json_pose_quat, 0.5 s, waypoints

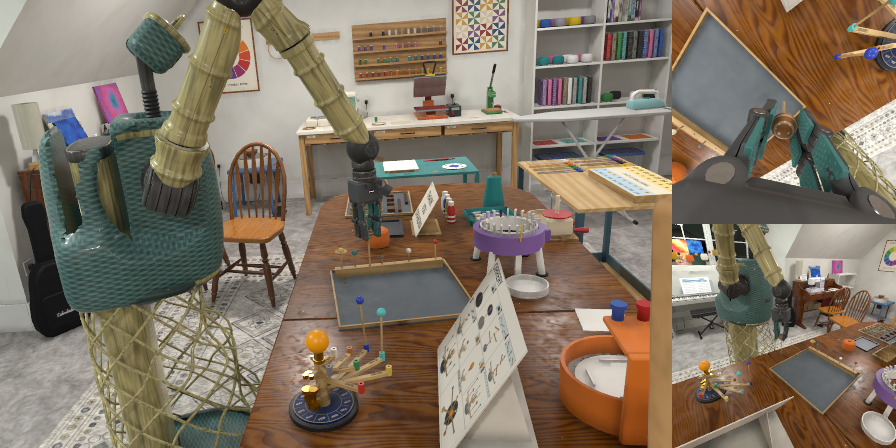R 568 -301 1058, 1 1 -100, -96 -27 -1, 28. Base. Camera 132 -1646 1560, 24 92 -32, 96 -27 -8
{"arm": {"position": [0.568, -0.301, 1.058], "rotation": [0.005, -0.798, 0.603, 0.000], "gripper": 0.028}, "base": [0.000, 0.000, 0.000]}

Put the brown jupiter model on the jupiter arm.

{"arm": {"position": [0.466, -0.471, 1.071], "rotation": [0.001, -0.788, 0.616, -0.001], "gripper": 0.000}}
